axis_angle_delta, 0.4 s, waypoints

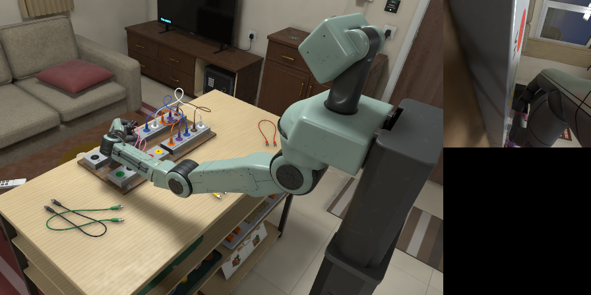R 870 -187 60, -6 -90 -44, 98 -13 13, 0, tips 20 43 128, 25 67 132, 8 54 76, -13 52 67. Base. Camera -118 680 931, 43 -69 -58, -81 -58 9

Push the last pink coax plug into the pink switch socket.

position: -0.1 0.0 0.6; rotation: -0.25 0.94 -0.24 0.3; gripper: 0.1; thumb: 0.3 0.7 -0.2; index: 0.2 -0.9 -0.4; middle: 0.0 0.1 -0.1; ring: 0.0 0.0 0.0
base: 0.0 0.0 0.0
